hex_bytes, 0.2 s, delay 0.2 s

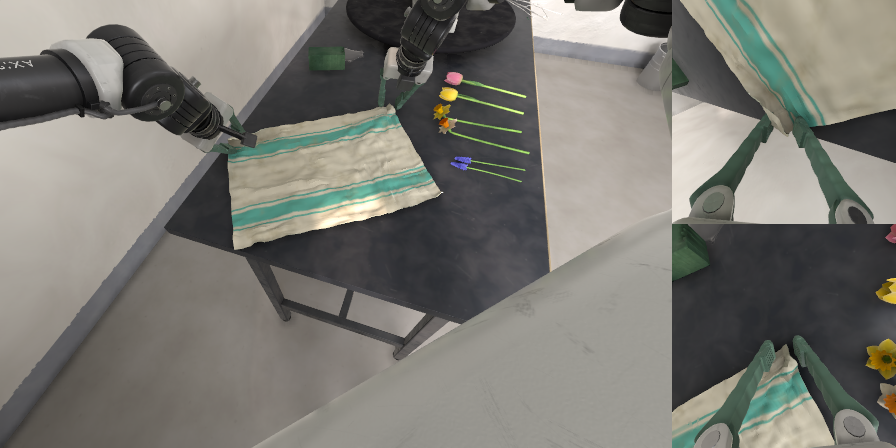R 146 476 702, -9 90 43, 99 13 -6, 30. L -243 476 546, 1 81 59, -54 50 -68, 29. Camera 504, 0 84 54, 100 0 0

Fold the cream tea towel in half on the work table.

8AC81171E800800800C2875F7A9711800800800C2B
